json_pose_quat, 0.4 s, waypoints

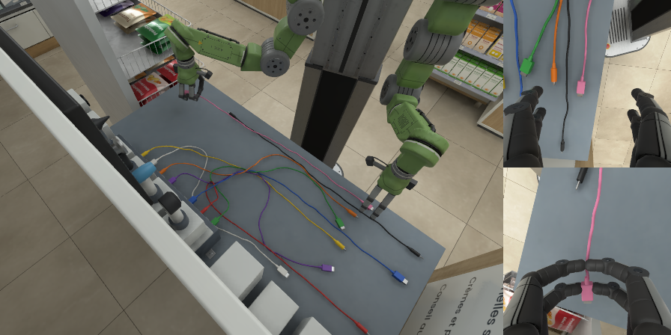R 201 -494 70, -1 0 -100, 99 11 -1, 0, tips 18 -8 130, 18 5 129, -18 14 129, -18 -15 130. L 350 238 69, 0 0 -100, -96 26 0, 126, tips 18 74 147, 18 -74 147, -18 -74 147, -18 74 147. Base. Camera 835 13 821, -48 -20 -85, -39 92 1
{"right": {"position": [0.201, -0.494, 0.070], "rotation": [0.001, -0.666, -0.746, 0.003], "gripper": 0.000, "thumb": [0.018, -0.008, 0.130], "index": [0.018, 0.005, 0.129], "middle": [-0.018, 0.014, 0.129], "ring": [-0.018, -0.015, 0.130]}, "left": {"position": [0.350, 0.238, 0.069], "rotation": [0.001, 0.607, -0.795, 0.001], "gripper": 0.126, "thumb": [0.018, 0.074, 0.147], "index": [0.018, -0.074, 0.147], "middle": [-0.018, -0.074, 0.147], "ring": [-0.018, 0.074, 0.147]}, "base": [0.000, 0.000, 0.000]}

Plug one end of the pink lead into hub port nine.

{"right": {"position": [0.327, -0.537, 0.070], "rotation": [-0.001, -0.460, -0.888, 0.002], "thumb": [0.019, 0.010, 0.115], "index": [0.018, -0.022, 0.106], "middle": [-0.018, -0.013, 0.109], "ring": [-0.018, 0.013, 0.109]}, "left": {"position": [0.351, 0.237, 0.069]}}
